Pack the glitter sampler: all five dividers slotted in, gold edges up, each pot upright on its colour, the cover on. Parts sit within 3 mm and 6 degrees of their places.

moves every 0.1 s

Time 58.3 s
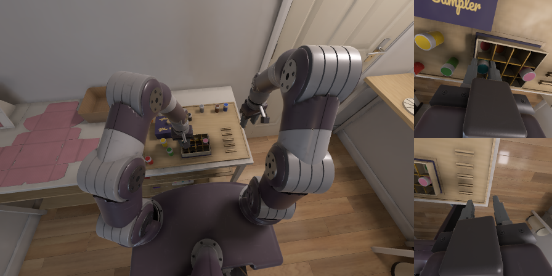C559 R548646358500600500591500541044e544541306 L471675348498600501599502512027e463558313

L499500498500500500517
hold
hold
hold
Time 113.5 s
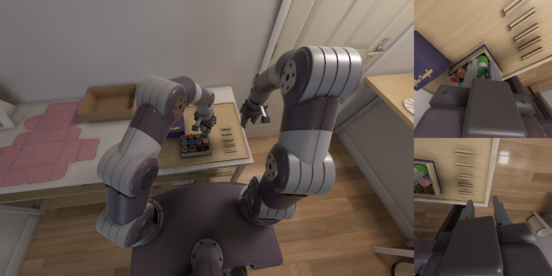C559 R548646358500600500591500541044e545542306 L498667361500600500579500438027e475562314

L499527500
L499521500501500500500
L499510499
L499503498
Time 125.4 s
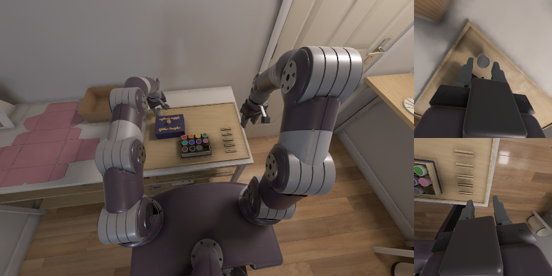C559 R548646358500600500591500541044e545542306 L429674404486597518580500560044e442585333

L500503499501500500500
L500500499
hold
L500499499500500500479
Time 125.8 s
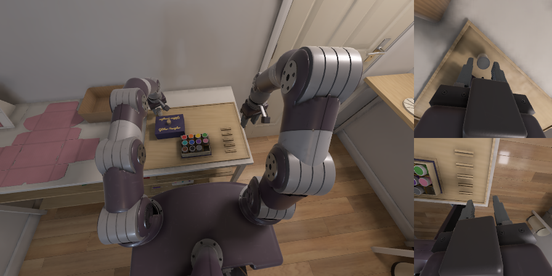C559 R548646358500600500591500541044e545542306 L429675404486597519580500560044e442585333

hold
hold
hold
L500497499
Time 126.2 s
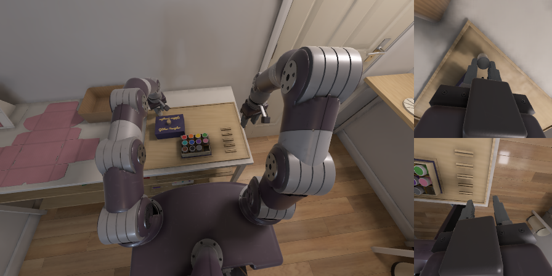C559 R548646358500600500591500541044e545542306 L429675404486597519580500560027e442585333

L501487498
L503476496
L512465487500498500500
L523460478500497500500
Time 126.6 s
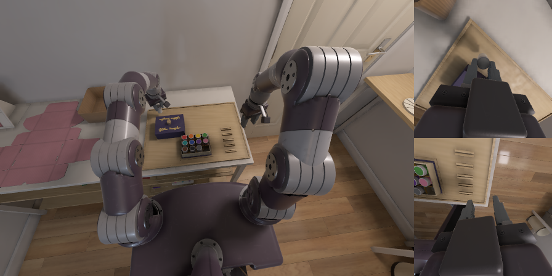C559 R548646357500600500591500541044e545542305 L432664401486597520579499561027e444577329

L532465470499496500500
L537473466499496500500
L540482463499496499500
L542487462499496499500
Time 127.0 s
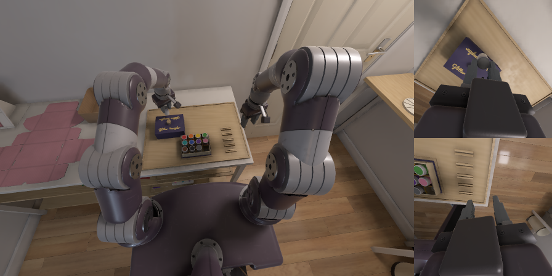C559 R548646358500600500591500541044e545542306 L448654387485597519576499565027e452562319

L543490461499495499500
L543493460499495499500
L543496460499496499500
L543498461499496500500
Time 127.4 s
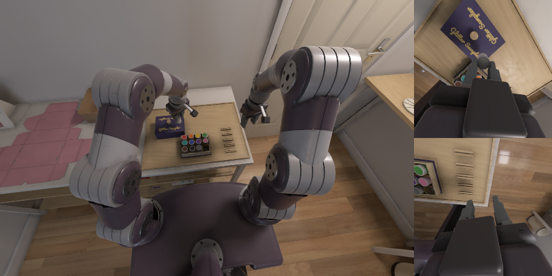C559 R548646358500600500591500541044e545542306 L464651373484597518572499570027e461553309

L543500460499496500500
L543502460499496499500
L543504460499496499500
L543505461499495499500
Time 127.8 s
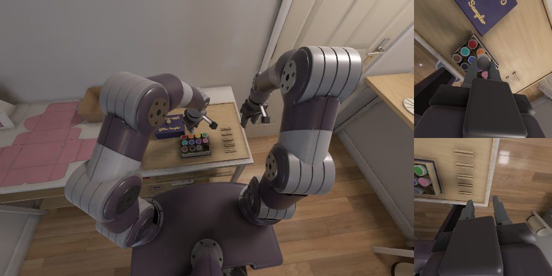C559 R548646358500600500591500541044e545542306 L484652355482597516567500574027e469550300

L542508461499495499500
L540511463500496499500
L529517473500497499500
L517521483499497499500
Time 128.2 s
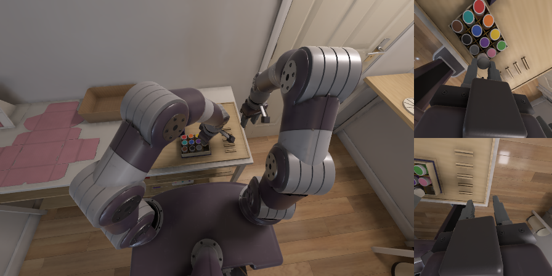C559 R548646358500600500591500541044e544542306 L498658342481597515562500578027e478552296

L507520492
L501517497
L500509499
hold
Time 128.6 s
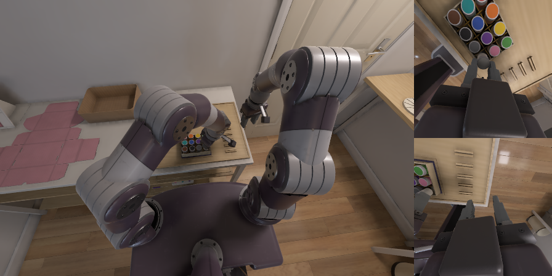C559 R548646358500600500591500541044e545542306 L500664341482597514562500579027e481555297

hold
hold
L499502499
L499506500
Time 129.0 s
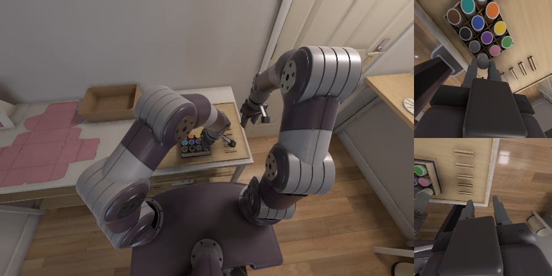C559 R548646358500600500591500541044e545542306 L500665341482597514562500579027e481556298

L499517500
L499526499
L499521499
L500510499
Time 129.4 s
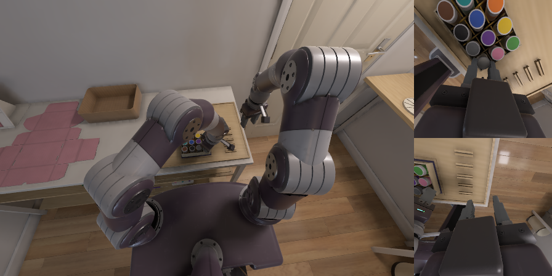C559 R548646358499600500591500541044e544542306 L499674341481597514562500579027e484561301

L500503499
L499502499
hold
hold
L500499500500500500500
